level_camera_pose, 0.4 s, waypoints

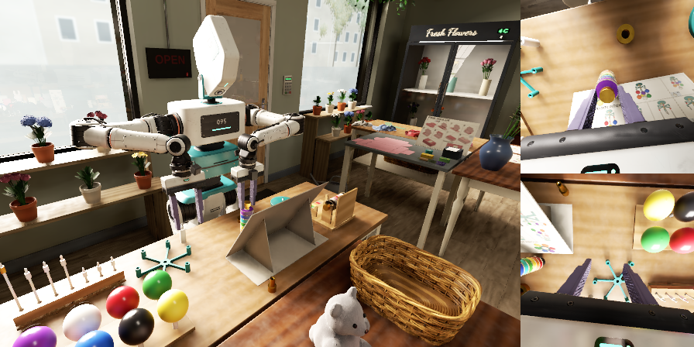R -218 514 800, 9 99 -12, -81 0 -59, 68. L -35 556 1013, 0 100 0, 77 0 64, 44. Base. Camera 733, 1 38 92, 100 -3 0
R445628450509599488419500441068 L491639503500600500577500564044 B500500500

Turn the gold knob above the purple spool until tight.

R445629450 L491639503500600500493500600044
